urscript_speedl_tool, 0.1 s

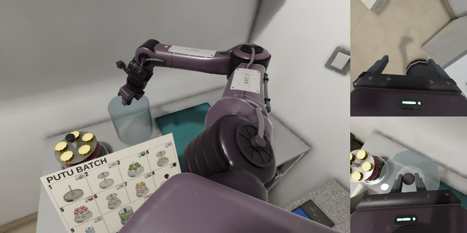R -206 481 583, -44 85 28, 53 -1 85, 31. L -566 664 -124, -10 99 4, 40 0 92, 110. Base. Head -66 45. Camera 748, 0 71 71, 100 0 0

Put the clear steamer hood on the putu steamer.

speedl(in_tool([0.126, 0.002, -0.203, 0.00, 0.00, 0.00]), a=5) # right
rq_move(205) # right
speedl(in_tool([0.000, 0.000, 0.000, 0.00, 0.00, 0.00]), a=5) # left
rq_move(0) # left
set_base([0.000, 0.000, 0.00])
set_head([0.00, 0.00])
